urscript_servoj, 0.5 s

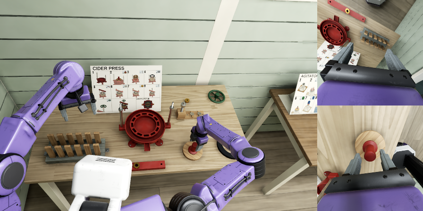R joints 117 81 32 87 77 70 73, 427 -547 88, 0 0 -100, -100 0 0, 56. L joints 145 -9 36 63 18 -101 67, 528 -6 461, 0 0 -100, 0 100 0, 94. Torso joints 801. Base. Camera -51 -28 1198, 56 -30 -78, -36 -93 9
servoj([2.0444, 1.4125, 0.5650, 1.5209, 1.3504, 1.2226, 1.2732]) # right
rq_move(103) # right
servoj([2.5318, -0.1521, 0.6242, 1.0909, 0.3103, -1.7686, 1.1736]) # left
rq_move(0) # left
set_torso([0.801])
set_base([0.000, 0.000, 0.0000])

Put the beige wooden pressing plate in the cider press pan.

servoj([1.9247, 1.3400, 0.5644, 1.4684, 1.4514, 1.0812, 1.3117]) # right
